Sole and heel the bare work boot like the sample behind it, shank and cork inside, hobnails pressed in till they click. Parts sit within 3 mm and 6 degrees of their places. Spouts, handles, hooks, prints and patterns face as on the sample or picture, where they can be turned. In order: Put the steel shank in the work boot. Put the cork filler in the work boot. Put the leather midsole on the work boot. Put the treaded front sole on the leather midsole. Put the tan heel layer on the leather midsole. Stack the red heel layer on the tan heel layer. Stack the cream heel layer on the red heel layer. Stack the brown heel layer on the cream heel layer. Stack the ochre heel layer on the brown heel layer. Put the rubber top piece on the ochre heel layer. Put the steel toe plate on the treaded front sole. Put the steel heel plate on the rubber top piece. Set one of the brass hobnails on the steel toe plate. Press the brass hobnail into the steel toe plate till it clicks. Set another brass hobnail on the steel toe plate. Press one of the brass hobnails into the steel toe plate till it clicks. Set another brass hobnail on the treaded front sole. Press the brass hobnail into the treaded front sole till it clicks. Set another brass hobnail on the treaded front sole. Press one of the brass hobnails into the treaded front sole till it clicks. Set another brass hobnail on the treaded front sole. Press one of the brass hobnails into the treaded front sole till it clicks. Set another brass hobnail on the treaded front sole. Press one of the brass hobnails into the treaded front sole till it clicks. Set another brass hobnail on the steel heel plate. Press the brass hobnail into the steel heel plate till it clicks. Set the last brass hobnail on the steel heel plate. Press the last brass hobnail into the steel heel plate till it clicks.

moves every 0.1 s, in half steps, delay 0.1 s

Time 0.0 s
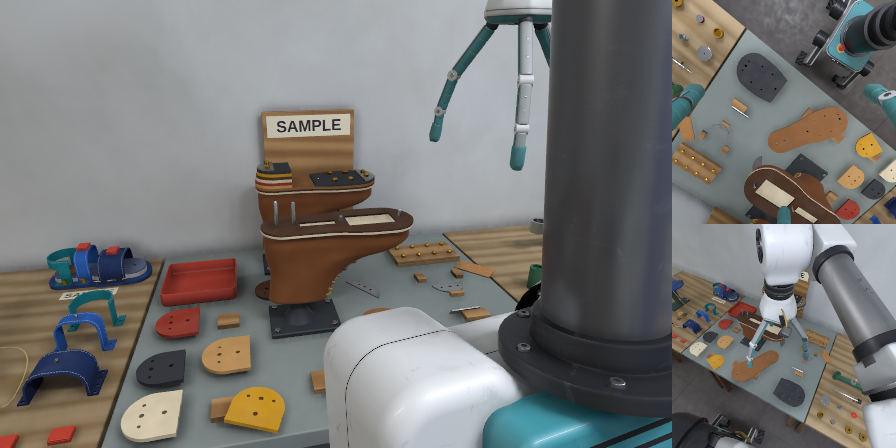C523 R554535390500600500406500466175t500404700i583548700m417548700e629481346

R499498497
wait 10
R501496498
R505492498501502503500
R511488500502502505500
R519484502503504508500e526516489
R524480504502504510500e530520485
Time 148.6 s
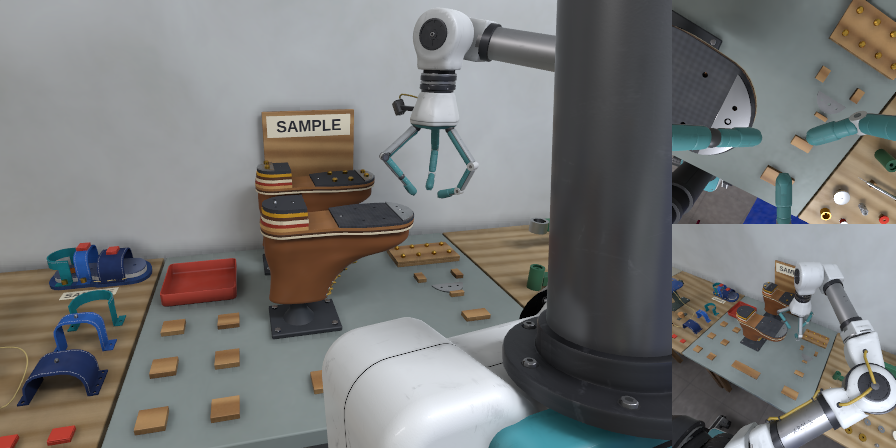C523 R545573440498600498597502522044t500472668i525514668m475514668e622519395

B506467500
B503484499
hold
hold
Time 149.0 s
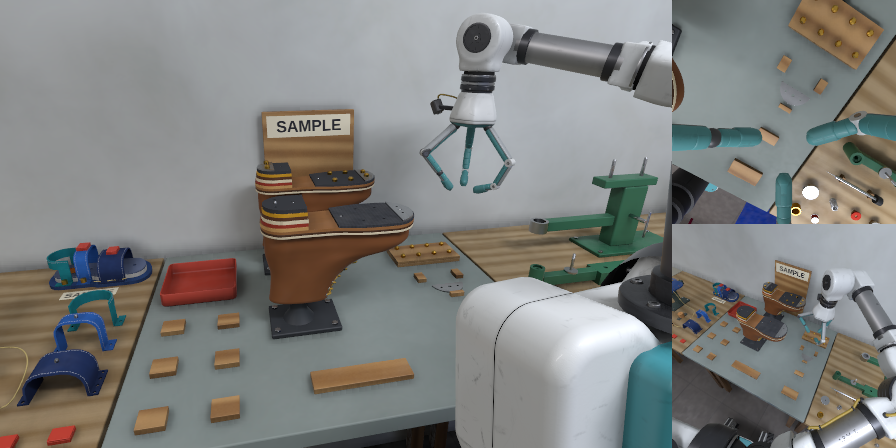C523 R561574449497600498597504522044t500472668i525514668m475514668e634518403

hold
hold
hold
hold
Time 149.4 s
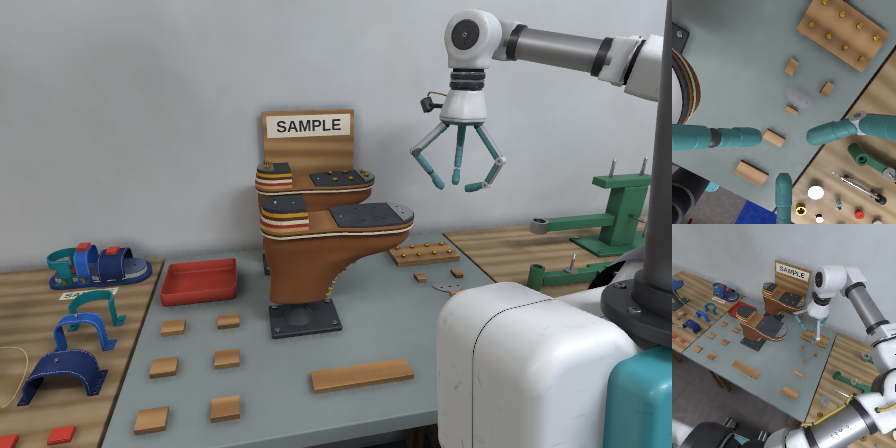C523 R556573447498600498597502522044t500472668i525514668m475514668e632518403

hold
hold
hold
hold
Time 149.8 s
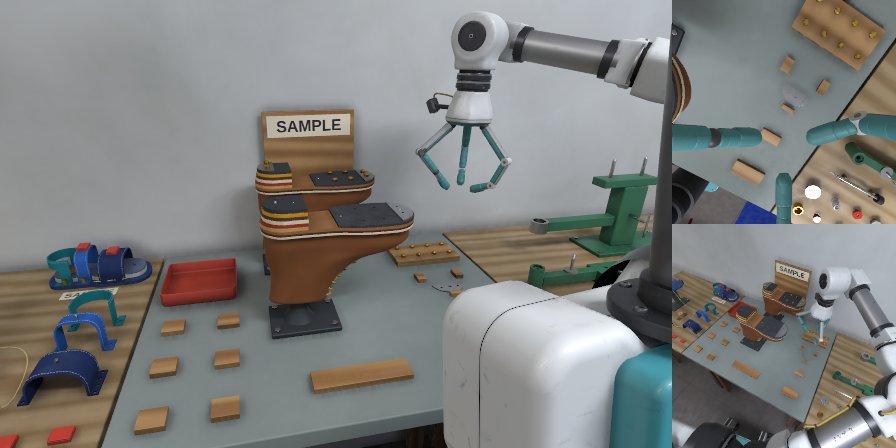C523 R559574448497600498597503522044t500472668i525514668m475514668e634519403

R499506497500508500500 B500500500
R501518498500518500500
R503538499500534500500
R504552502499548497500
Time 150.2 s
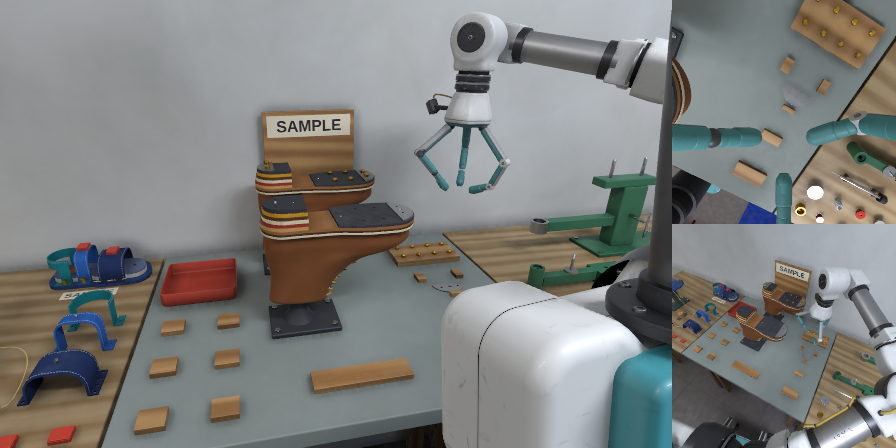C523 R558575448497600498598503518044t500472668i525514668m475514668e634519403

R502566501499560497500
R502576501499570497500
R502582501501574498500e512526503
R504584502501576498500e509526504
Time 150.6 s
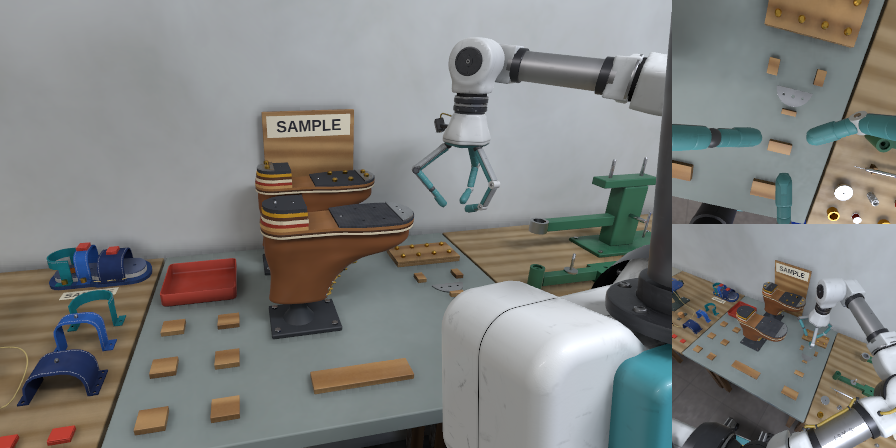C523 R559585449498600498599502487044t500472668i525514668m475514668e636522403

R504584502501576498500e507520503
R504584502501578498500e505524504
R504584502501578498500
R504586500502578496500
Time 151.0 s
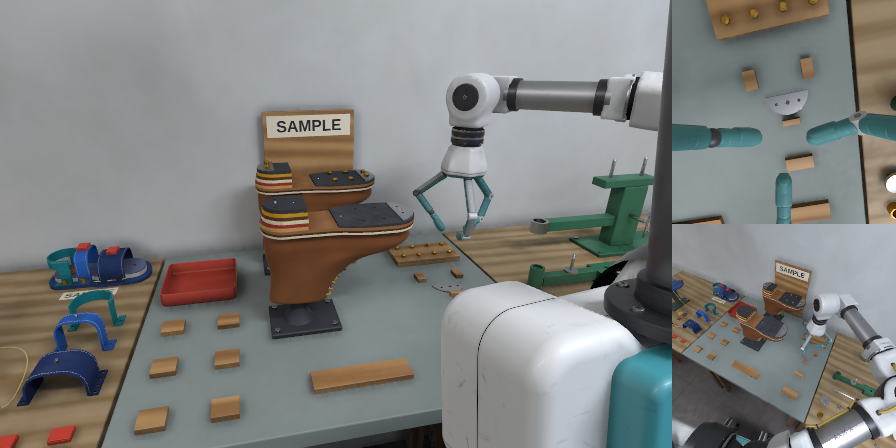C523 R560600450499600499584501446044t500472668i525514668m475514668e637526404

R503586503501576498500
R504582502501574498500t500498500i501501500m498501500
R502572501503568499500
R502564501501560498500m499501500
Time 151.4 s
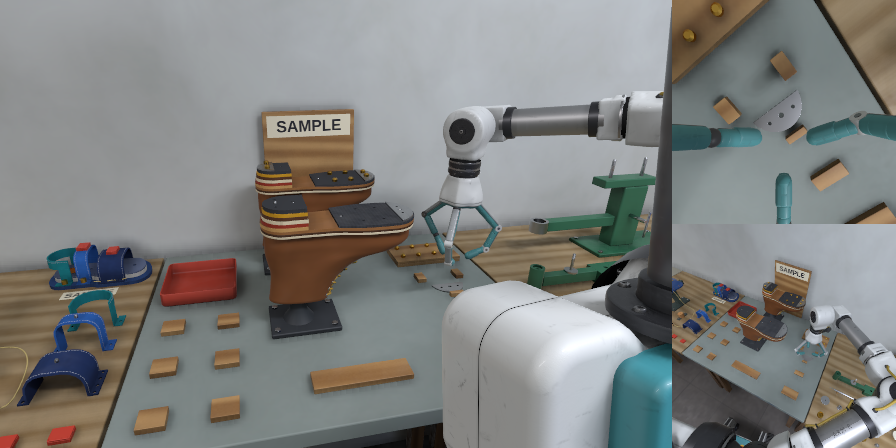C523 R561615451500600500552500415045t500471668i525514668m475514668e637530405

R500548500503546499500
R501534498500534500500
R501518498
Re500500500
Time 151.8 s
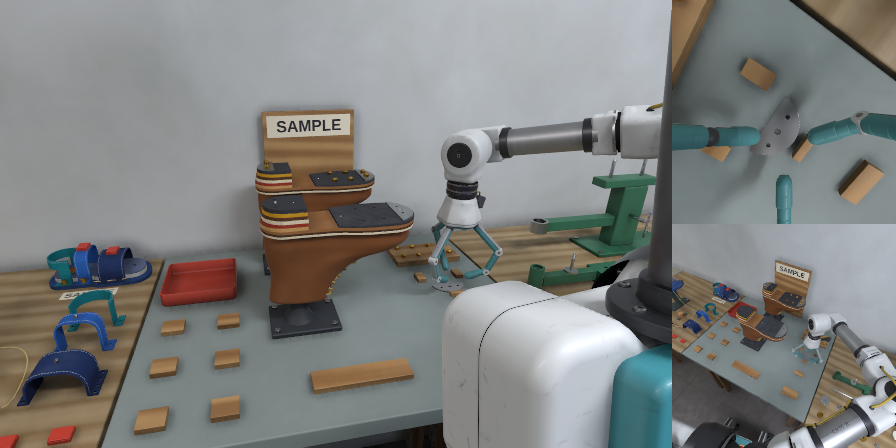C523 R561624451500600500524500403047t500470668i526515668m474515668e636534406

hold
hold
hold
hold
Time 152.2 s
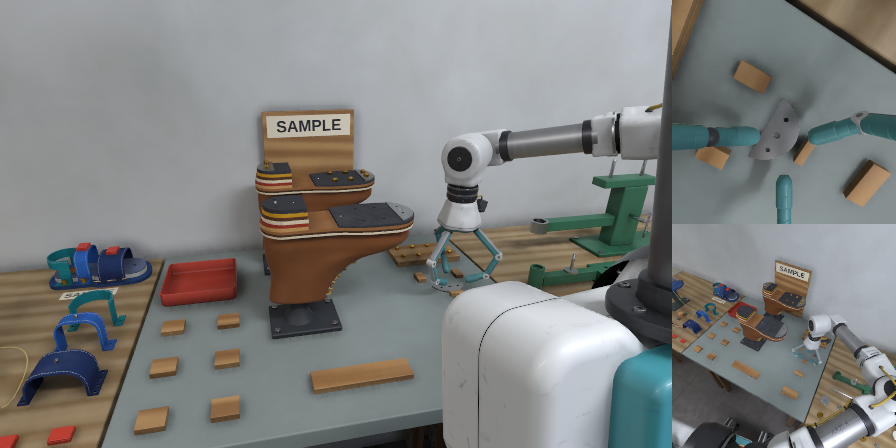C523 R561626451500600500521500402047t500470668i526515668m474515668e636533406

hold
hold
R500496500
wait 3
R499512497
R498524499
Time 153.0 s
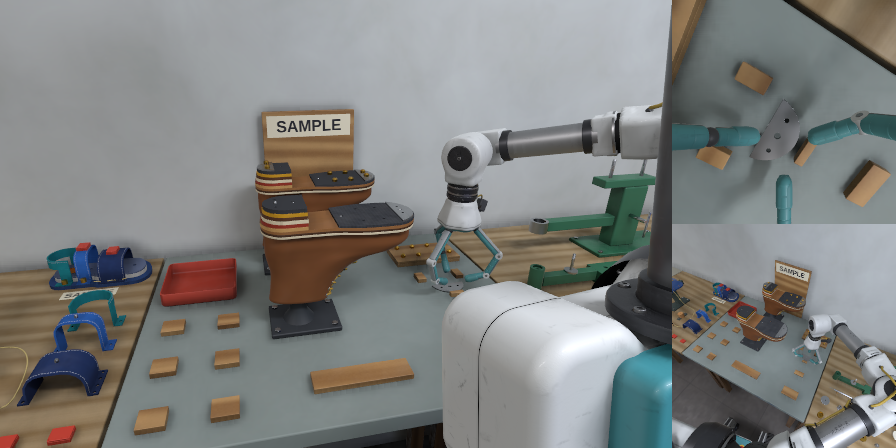C523 R561625451500600500521500402047t500470668i526515668m474515668e636533406

R498532499
R498530499t500502500i498499500m502499500
R499522497t500502499i497498499m503498499
R499516497t500505497i493496497m507496497
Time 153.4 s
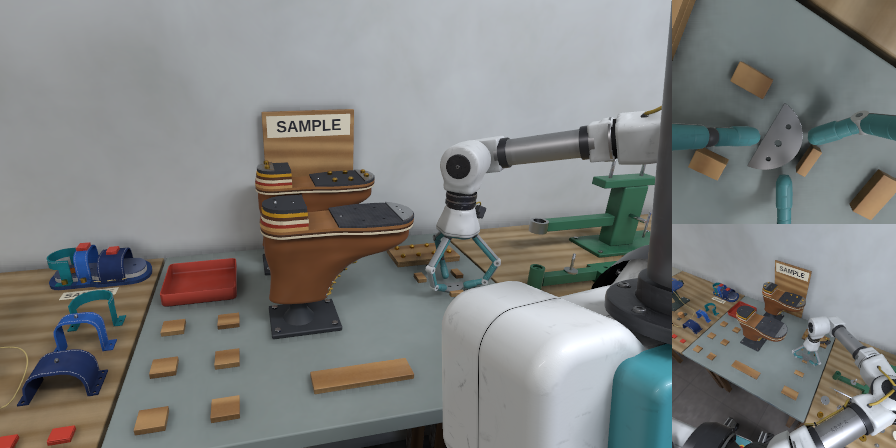C523 R561630452500600499521499402046t500470668i526515668m474515668e635535407

R499508497502500501500t500502499i498499499m502499499
Rt500500501i502501501m498501501
Rt500498502
Rt500501502i498499501m502499501
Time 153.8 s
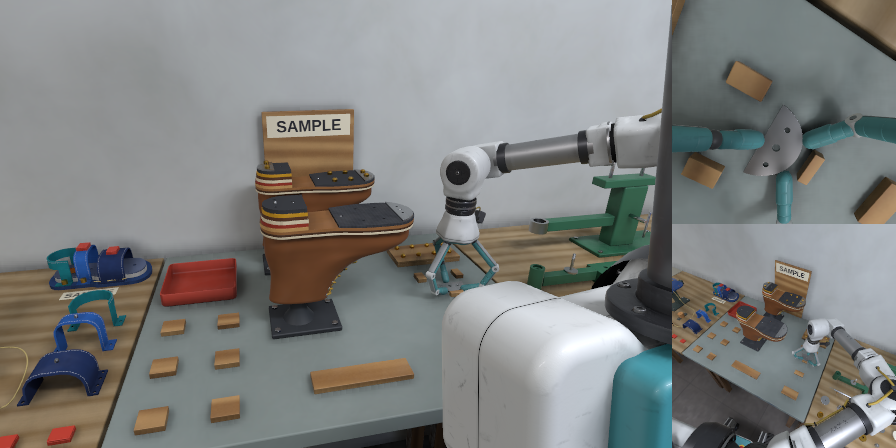C523 R561632452500600500521500402039t500474666i522513666m478513666e635536407

Rt500503501
Rt500504501i496498500m504498500
Rt500499501i500499500m500499500
Rt500502499i496497498m504497498
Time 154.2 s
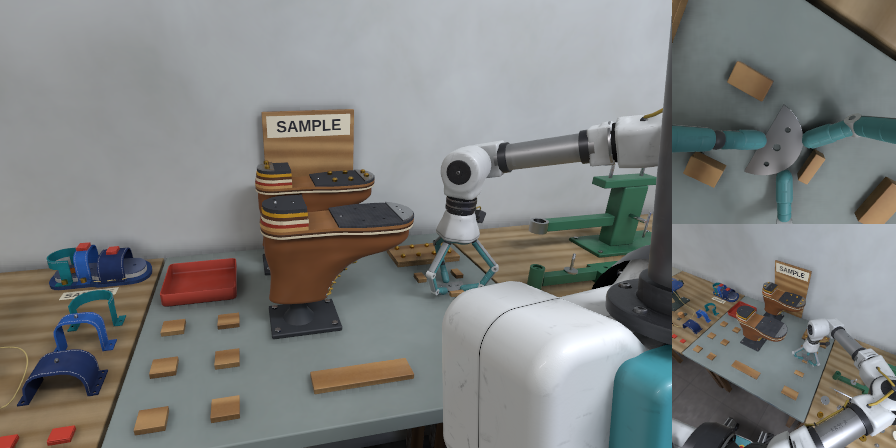C523 R561632452500600501521501402036t500476667i521512668m479512668e636536407

Rt500503498i495497497m505497497
hold
Rt500504499i494497498m506497498
Rt500504499i495496498m505496498
Rt500505499i495495498m505495498
Rt500506498i495494497m505494497
Ri494494497m506494497
Rt500507497i493493496m507493496
R501496498
R501490498t500508497i492492496m508492496
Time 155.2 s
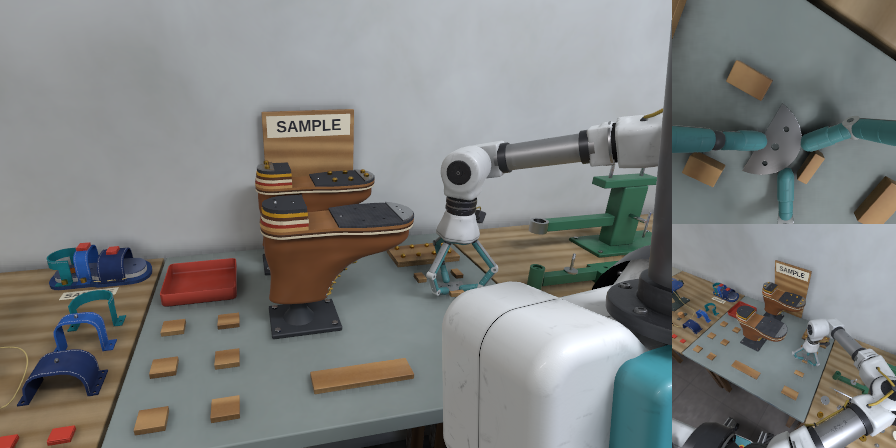C523 R561632452500600501521501402032t500476666i518513667m482512667e636536407

R499478497
R496466498500504500500
R488452502500508500500t500510495i494493496m506493496
R480438507500516500500
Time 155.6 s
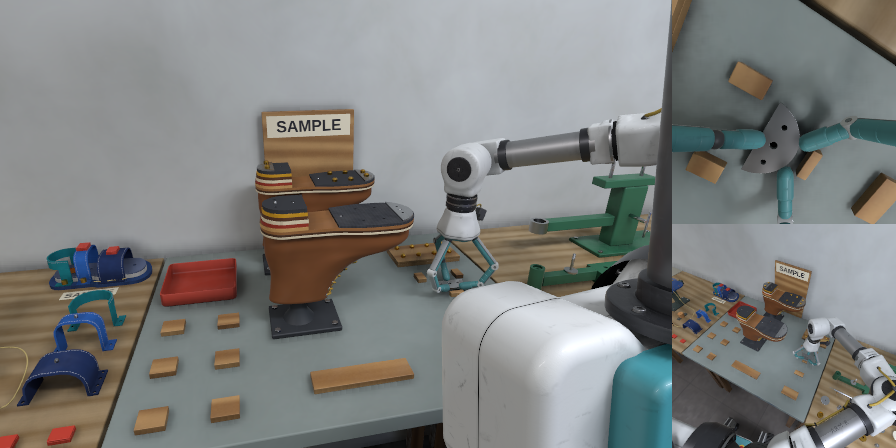C523 R561630452500600500521500402032t500475667i518511666m482511666e636535407

R465422516500528500500
R449404522501540498500e454458511
R435390524501550498500e434452517
R425384522501554498500e426446514
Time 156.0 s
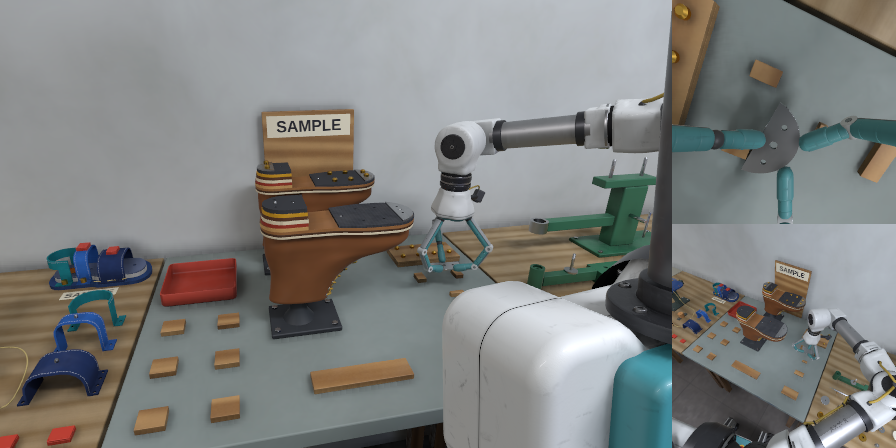C523 R557618454500600500507500400032t500475667i518511666m482511666e632531408

R418382515500554500500t500511495i495492497m505492497e423450513
R413382506500550500500e423448508
R408386496500548500500e417450506
R405388488500546500500e415448501
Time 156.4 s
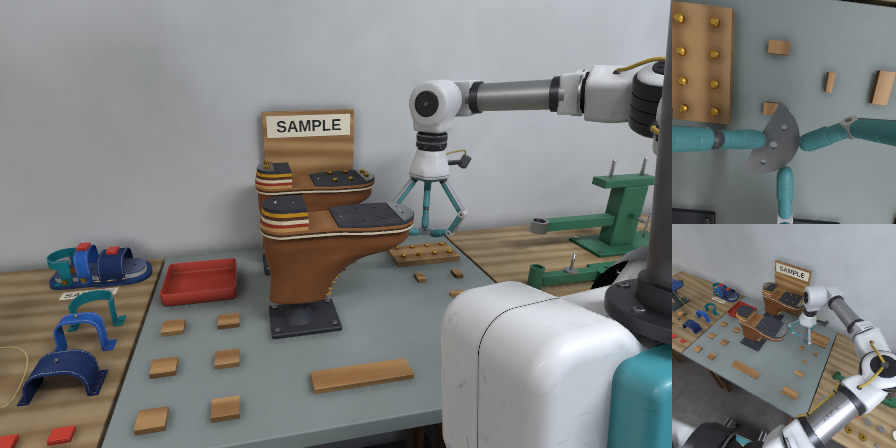C523 R544599458500600500476500403032t500475667i518511666m482511666e619521410

R403396478500546500500
R397402471502546501500
R392416458502548501500
R387428445502548501500t500511494i496492497m504492497
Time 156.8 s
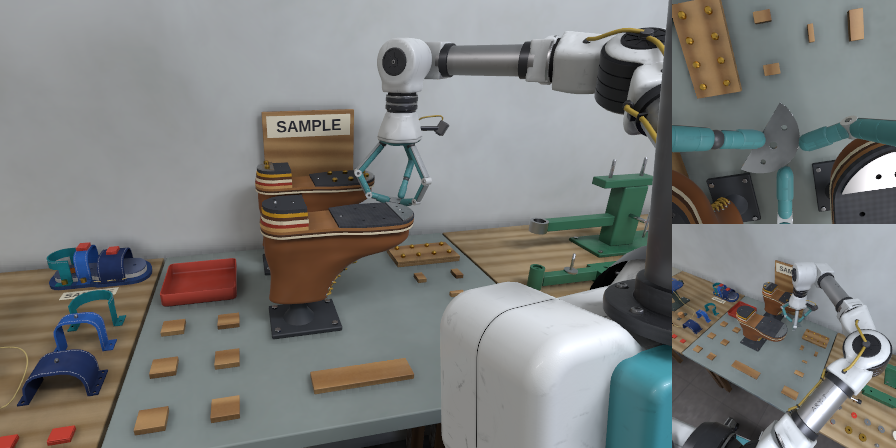C523 R528582455500600500451500413032t500475667i518511667m482511666e604512409

R385444433500550500500
R383454428500550500500
R383464424500552500500
R382470419500552500500
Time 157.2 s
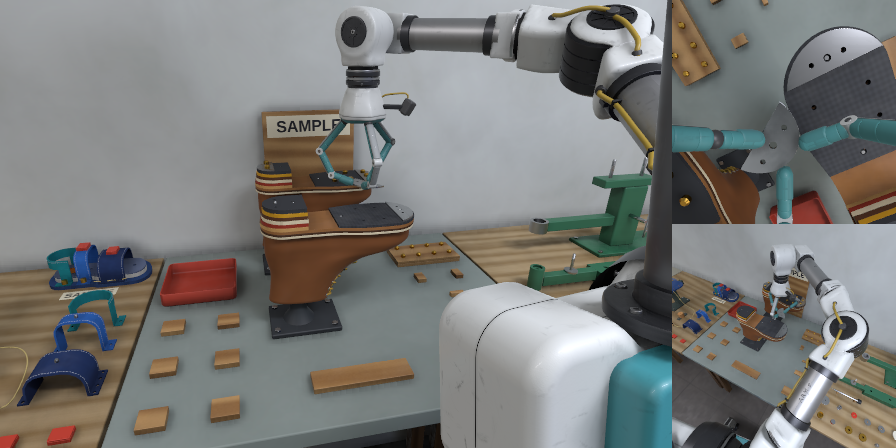C523 R509571445500600500428500431032t500475667i518511667m482511666e589505407

R383476417500552500500t500512494i497492497m503492497e406476471
R381480417502550501500
R388490422502548501500
R397500430502542501500
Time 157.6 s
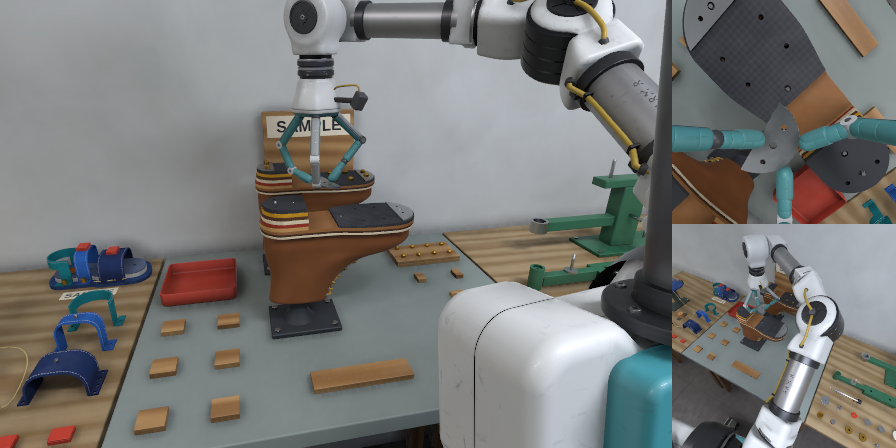C523 R489567432501600500411501455032t500475667i518511666m482511666e573501402

R416506442499534502500
R437508458499526502500
R460506472499516502500
R480502485
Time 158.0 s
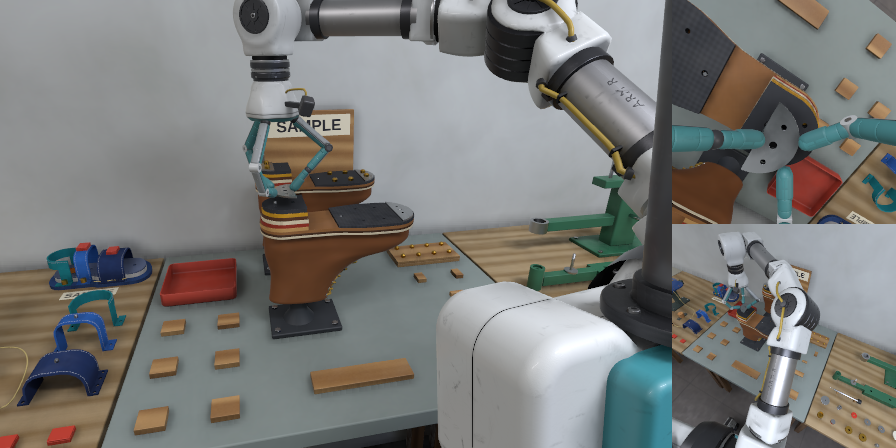C523 R473568422501600500403501476032t500475667i518511666m482511666e559500398

R492500492
hold
hold
hold
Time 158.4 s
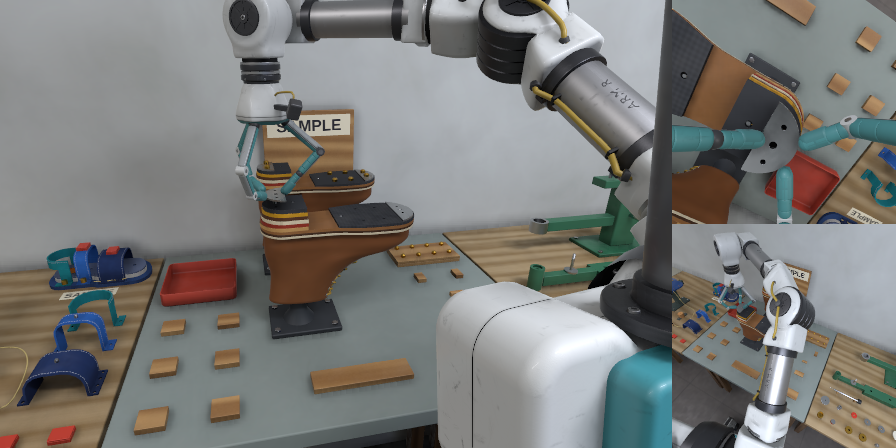C523 R471568420500600500402500479032t500475667i518511666m482511666e558501397

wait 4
R499502497501502498500
R497504497502502496500t500513493i497492498m502492498
R495508496
R495510496
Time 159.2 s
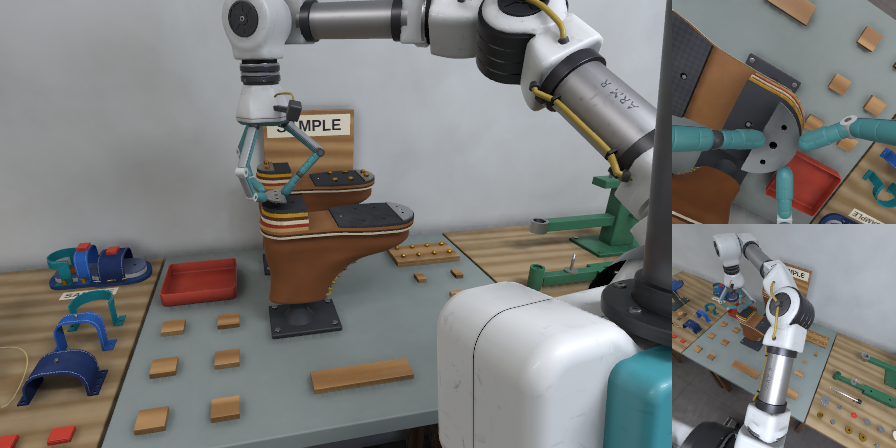C523 R471569420501600500402501480032t500475666i518511667m482511667e557501397

R497512497503500499500
R499514497t500508498i489495494m511496494
R499512497t500502503i490500497m511500497
Rt500496507i499503504m501503504
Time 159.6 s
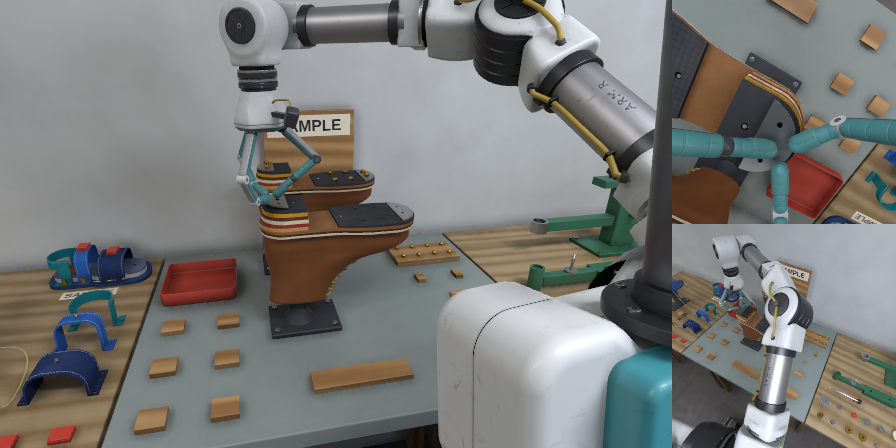C523 R470571420502600502402502480012t500486662i511504663m488505663e556501397

Rt500494505i500501505m500500505
R499498497i499499504m501499504
Ri497498501
Ri496498500m504498501
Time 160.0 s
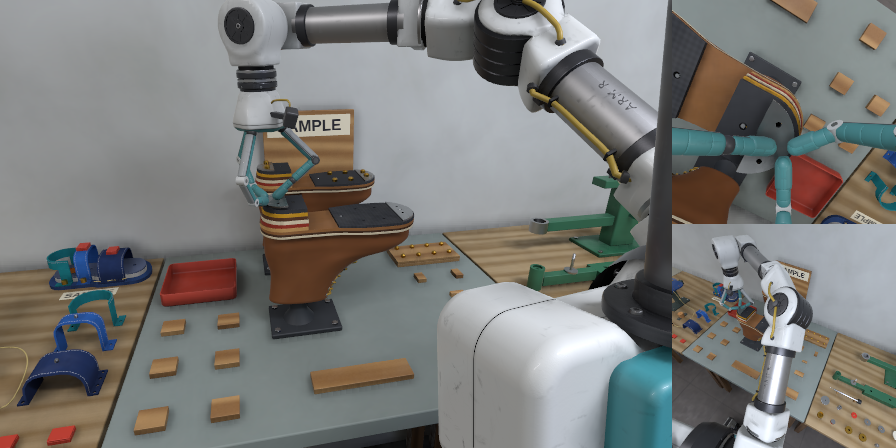C523 R470571420502600502402502480009t500485664i508505667m492504667e556501397

Rt500496503i496498500m504498501
Ri496498501m504498501
R501504498t500499502i499500500m501500500
R501500498t500503500i495497497m505498497
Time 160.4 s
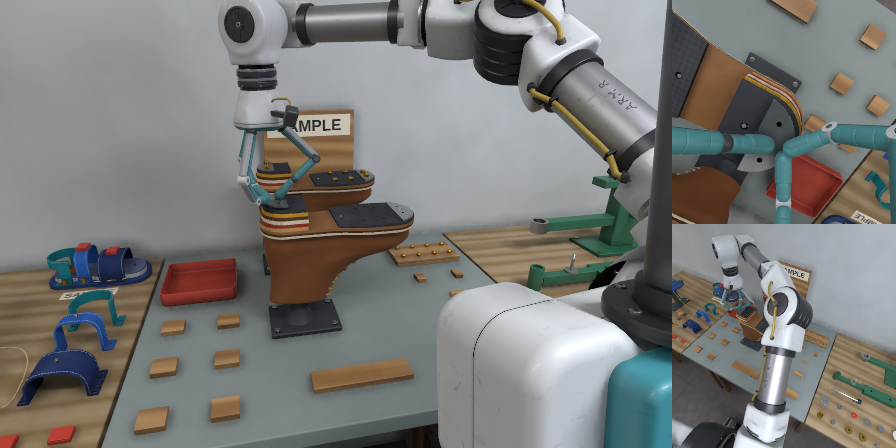C523 R470570420502600502402502480006t500483666i505503668m495502668e556501397

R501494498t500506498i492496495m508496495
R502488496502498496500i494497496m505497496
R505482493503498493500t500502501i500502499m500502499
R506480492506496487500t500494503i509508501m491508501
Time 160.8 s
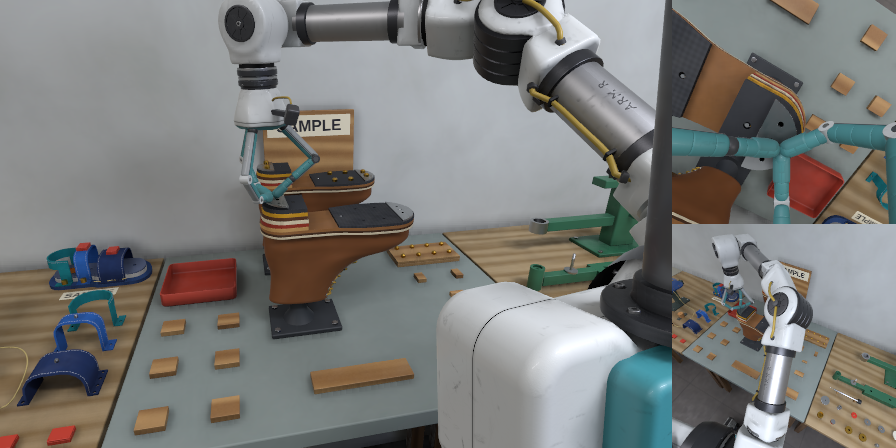C523 R471570421503600502402503479001t500489664i504500666m495500666e556501396

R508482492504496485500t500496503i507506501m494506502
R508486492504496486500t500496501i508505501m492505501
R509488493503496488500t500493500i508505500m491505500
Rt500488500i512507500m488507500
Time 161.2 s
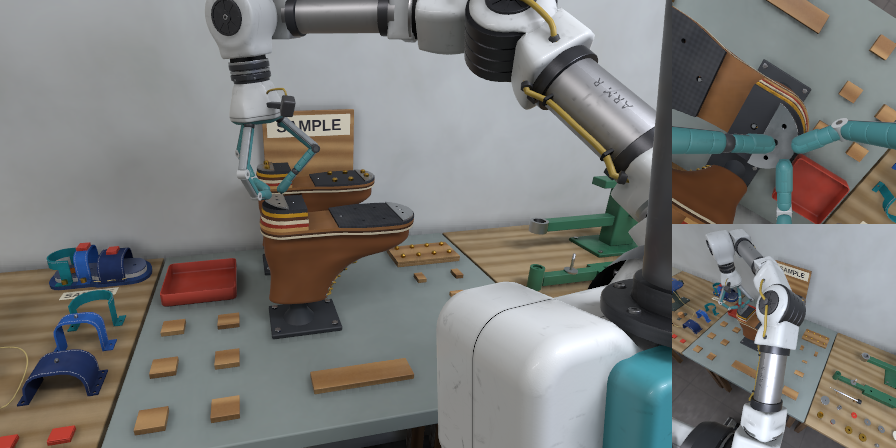C523 R473567420510599504403511477019t500483667i514508667m487508667e552500394

R504494495t500488500i511506500m489506500
hold
hold
hold
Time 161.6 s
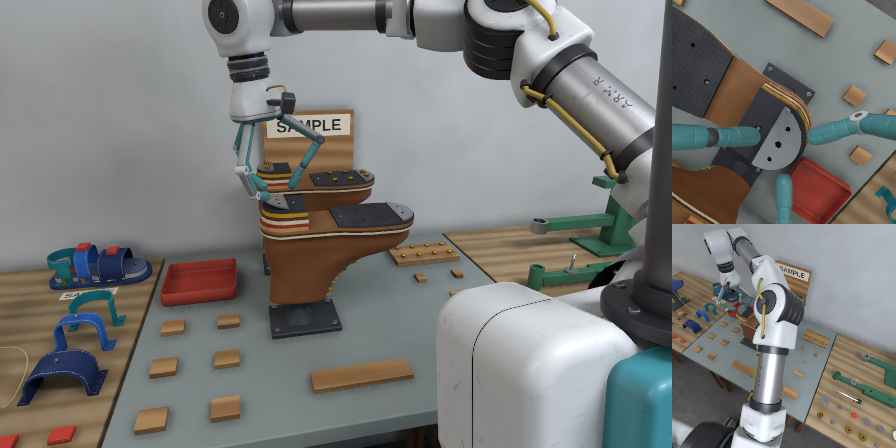C523 R474566420513599505404513477047t500470667i526515668m474515667e552499393

hold
R499498497498500504500
R498498499499500508500
R498500499496500515500
R499500502493498521500
R499500502491498527500
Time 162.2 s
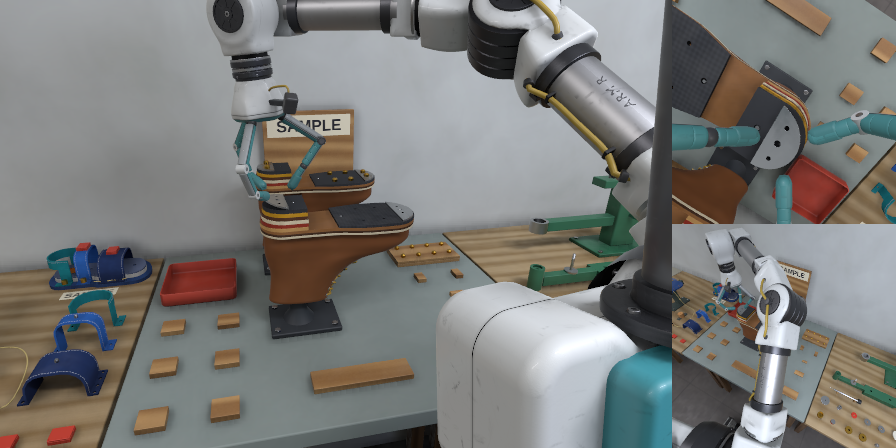C523 R473566420509600504403509476047t500470667i526515668m474515667e554499394

R501500503489498530500
R500500500489500530500
R500500500491500527500
R498500499491500520500
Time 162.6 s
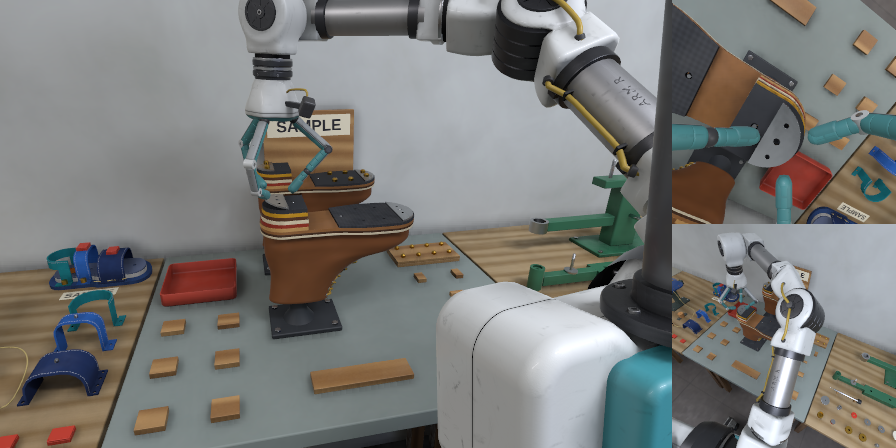C523 R472567420493600499403492475047t500470667i526515668m474515667e565500400

R496500500494500513500
R496500498497500507500
R496498498
hold
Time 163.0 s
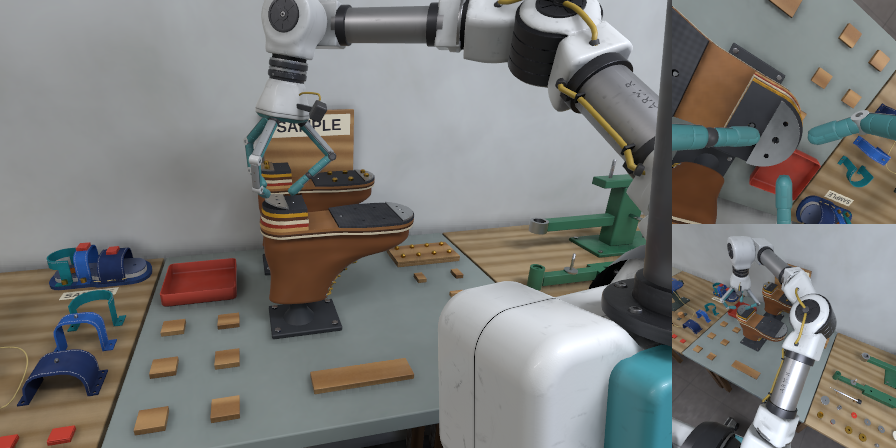C523 R472567420483598495405482476047t500470667i526515668m474515667e571502403

hold
R501504498501498503500
R503510497
R502514496
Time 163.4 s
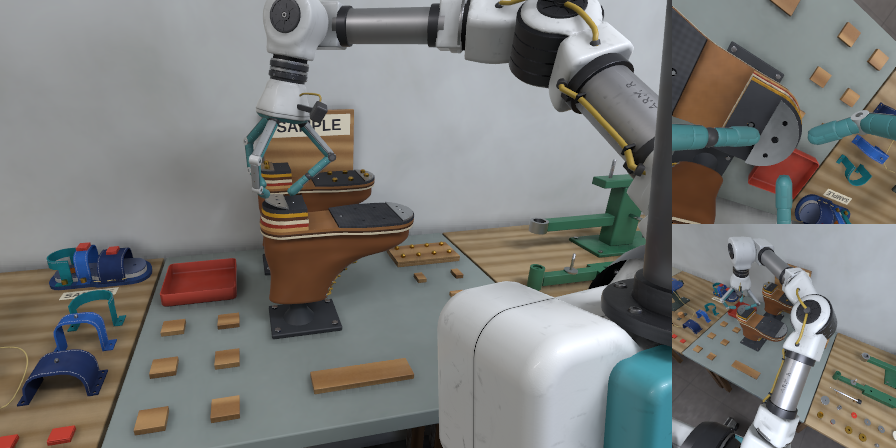C523 R471567420482598495405481475047t500470667i526515668m474515667e571502403

R499516497499500502500t500503500i498499500m502499500
R495514496t500503499i497498499m503498499
R497512497t500501500i498499500m502499500
R497506497t500502499i497498499m503499499
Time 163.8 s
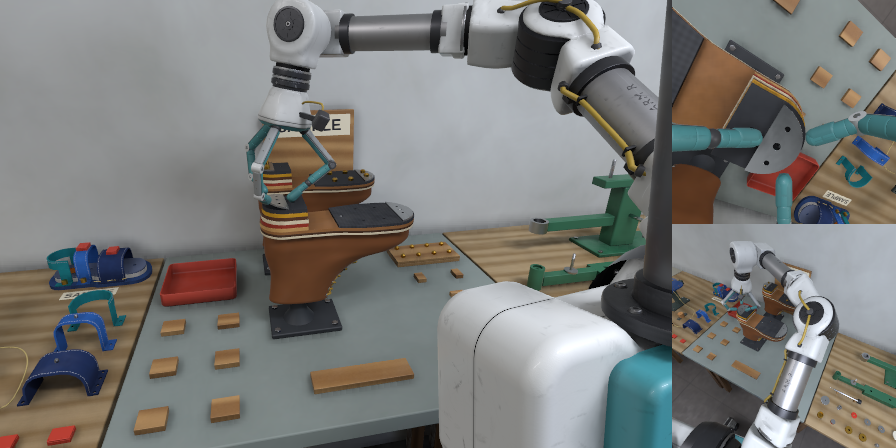C523 R471570420481598494405480475042t500472667i524514667m476514667e573504404

Rt500500501i500500501m500500501
Rt500501501i498499500m502499500
Rt500503502i496498501m504498501
R497502497t500504501i496498500
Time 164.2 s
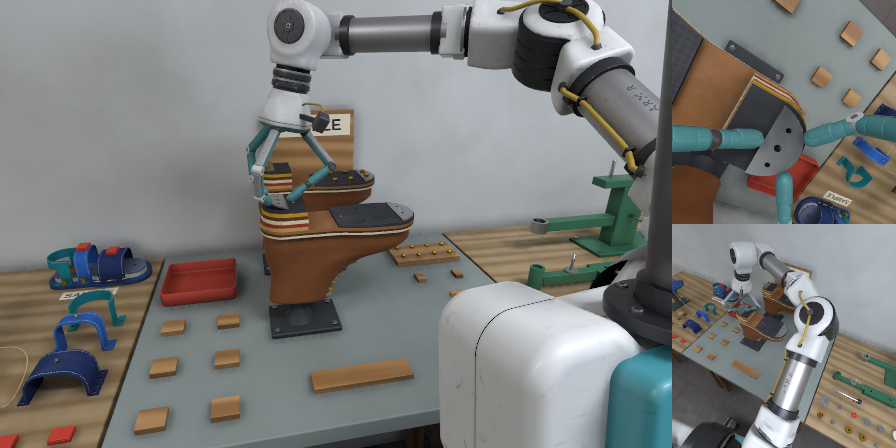C523 R472570420481598494405480475039t500474667i522513667m478513667e572504404

Rt500504501i496498500m504497500
Rt500501499i497498498m502498498
Rt500504497i493496496m506496496
Rt500508496i489494494m510493494
Rt500508497i489493495m511493495
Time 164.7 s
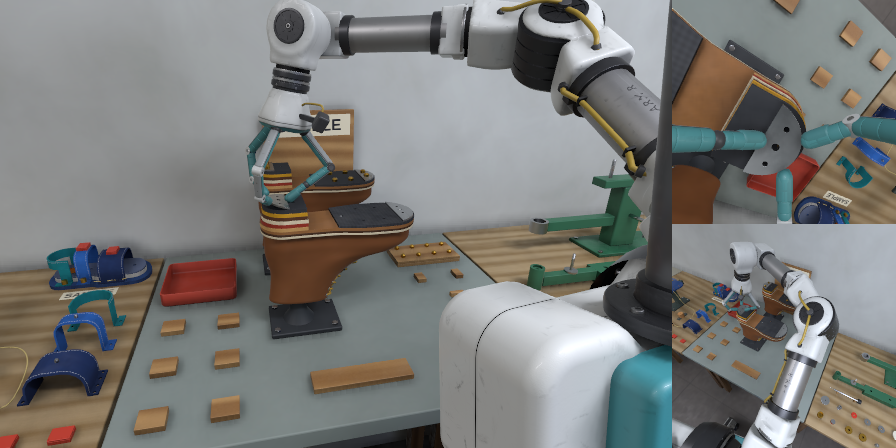C523 R471570420481598494405480475033t500477666i520512667m480512667e572504404

Ri491493495m510493495
hold
Ri492492495
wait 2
R499496497
R499488497
R499480497m508492495
